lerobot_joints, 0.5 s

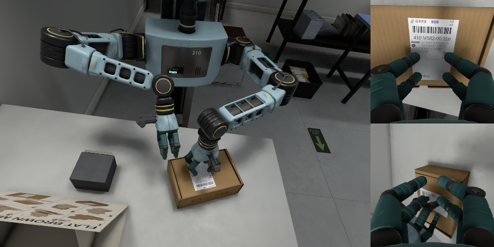R joints 121 41 -112 128 -108 68 82, 473 -86 168, 57 9 -82, -81 -14 -57, 15, tips 19 -15 131, 19 15 131, -19 15 131, -19 -16 131. L joints 96 18 -93 84 -87 88 -14, 499 27 111, 4 1 -100, 18 -98 0, 35, tips 19 26 131, 19 -26 131, -19 -26 131, -19 26 131. Torso joints 602. Base. Camera 862 -144 770, -64 16 -75, 12 99 11
{"right_j1.pos": 120.6, "right_j2.pos": 40.6, "right_j3.pos": -111.8, "right_j4.pos": 127.6, "right_j5.pos": -108.2, "right_j6.pos": 67.5, "right_j7.pos": 82.2, "right_grip.pos": 13, "right_thumb_x.pos": 18.5, "right_thumb_y.pos": -15.5, "right_thumb_z.pos": 130.6, "right_index_x.pos": 18.6, "right_index_y.pos": 15.3, "right_index_z.pos": 130.8, "right_middle_x.pos": -18.6, "right_middle_y.pos": 15.4, "right_middle_z.pos": 130.8, "right_ring_x.pos": -18.6, "right_ring_y.pos": -16.1, "right_ring_z.pos": 131.3, "left_j1.pos": 95.5, "left_j2.pos": 17.6, "left_j3.pos": -93.2, "left_j4.pos": 83.9, "left_j5.pos": -87.0, "left_j6.pos": 88.5, "left_j7.pos": -13.6, "left_grip.pos": 32, "left_thumb_x.pos": 19.0, "left_thumb_y.pos": 25.6, "left_thumb_z.pos": 130.9, "left_index_x.pos": 18.6, "left_index_y.pos": -25.9, "left_index_z.pos": 130.8, "left_middle_x.pos": -18.6, "left_middle_y.pos": -25.7, "left_middle_z.pos": 130.9, "left_ring_x.pos": -18.6, "left_ring_y.pos": 25.7, "left_ring_z.pos": 131.0, "t1.pos": 601.7, "forward.pos": 0.0, "left.pos": 0.0, "turn_left.pos": 0.0}

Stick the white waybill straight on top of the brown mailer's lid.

{"right_j1.pos": 120.4, "right_j2.pos": 40.5, "right_j3.pos": -111.9, "right_j4.pos": 127.5, "right_j5.pos": -108.3, "right_j6.pos": 67.5, "right_j7.pos": 82.1, "right_grip.pos": 13, "right_thumb_x.pos": 18.5, "right_thumb_y.pos": -15.4, "right_thumb_z.pos": 130.6, "right_index_x.pos": 18.6, "right_index_y.pos": 15.7, "right_index_z.pos": 130.9, "right_middle_x.pos": -18.6, "right_middle_y.pos": 15.3, "right_middle_z.pos": 130.9, "right_ring_x.pos": -18.6, "right_ring_y.pos": -16.0, "right_ring_z.pos": 131.3, "left_j1.pos": 93.5, "left_j2.pos": 17.8, "left_j3.pos": -94.5, "left_j4.pos": 85.1, "left_j5.pos": -88.5, "left_j6.pos": 86.4, "left_j7.pos": -12.6, "left_grip.pos": 31, "left_thumb_x.pos": 19.0, "left_thumb_y.pos": 25.7, "left_thumb_z.pos": 130.8, "left_index_x.pos": 18.6, "left_index_y.pos": -25.1, "left_index_z.pos": 130.7, "left_middle_x.pos": -18.6, "left_middle_y.pos": -26.0, "left_middle_z.pos": 130.7, "left_ring_x.pos": -18.6, "left_ring_y.pos": 26.0, "left_ring_z.pos": 130.8, "t1.pos": 601.6, "forward.pos": 0.2, "left.pos": 0.1, "turn_left.pos": 0.0}
